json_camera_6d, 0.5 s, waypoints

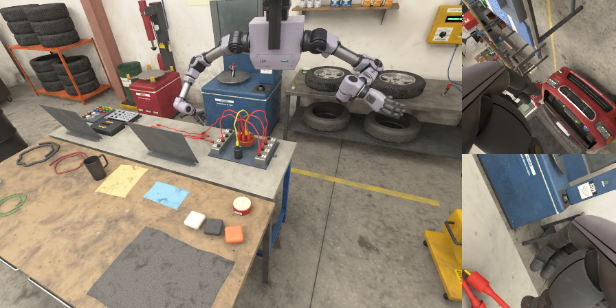R -208 -236 1811, 50 70 50, 15 -65 75, 30, tips 15 25 124, 22 70 126, 5 69 125, -11 40 66, -27 38 59. L 757 -222 1123, 99 8 6, 4 -83 56, 96, tips 15 12 123, 26 -105 124, 5 -106 125, -16 -106 122, -40 -102 103. Base. Camera 1019, -8 -79 -61
{"right": {"position": [-0.208, -0.236, 1.811], "rotation": [-0.850, 0.301, 0.432, 0.152, -0.646, 0.748], "gripper": 0.030, "thumb": [0.015, 0.025, 0.124], "index": [0.022, 0.070, 0.126], "middle": [0.005, 0.069, 0.125], "ring": [-0.011, 0.040, 0.066], "little": [-0.027, 0.038, 0.059]}, "left": {"position": [0.757, -0.222, 1.123], "rotation": [-0.093, 0.556, 0.826, 0.038, -0.827, 0.561], "gripper": 0.096, "thumb": [0.015, 0.012, 0.123], "index": [0.026, -0.105, 0.124], "middle": [0.005, -0.106, 0.125], "ring": [-0.016, -0.106, 0.122], "little": [-0.040, -0.102, 0.103]}, "base": [0.000, 0.000, 0.000]}

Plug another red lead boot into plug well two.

{"right": {"position": [-0.225, -0.192, 1.853], "rotation": [-0.780, 0.113, 0.616, 0.435, -0.610, 0.662], "gripper": 0.029, "thumb": [0.015, 0.025, 0.124], "index": [0.022, 0.070, 0.125], "middle": [0.005, 0.069, 0.125], "ring": [-0.011, 0.040, 0.066], "little": [-0.027, 0.038, 0.059]}, "left": {"position": [0.757, -0.222, 1.123], "rotation": [-0.093, 0.556, 0.826, 0.038, -0.827, 0.561], "gripper": 0.096, "thumb": [0.015, 0.012, 0.123], "index": [0.026, -0.105, 0.124], "middle": [0.005, -0.106, 0.125], "ring": [-0.016, -0.106, 0.122], "little": [-0.040, -0.102, 0.103]}, "base": [0.000, 0.000, 0.000]}
